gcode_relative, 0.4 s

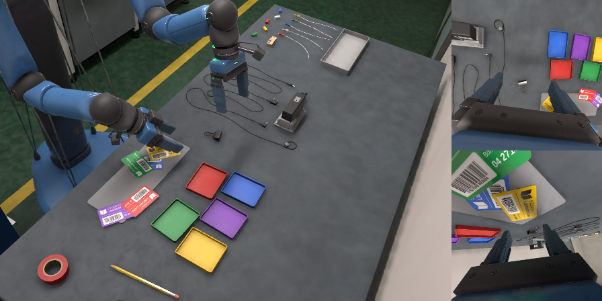R 573 -62 47, 41 61 -68, -83 55 0, 65. L 673 70 158, 31 -10 -95, -2 -99 10, 94. Camera 1082 -627 851, -34 57 -74, 81 58 7

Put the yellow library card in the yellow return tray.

T1 G91 G1 X0.3 Y-0.1 Z-7.8
T2 G91 G1 X0.2 Y0.1 Z-7.9
